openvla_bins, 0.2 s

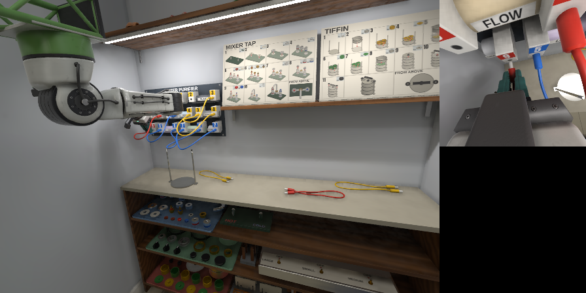R -430 -97 1213, 20 60 78, 94 12 -33, 14. Base. Camera 476, -7 -96 -26

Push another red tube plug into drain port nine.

130 126 134 128 128 128 1 128 128 128
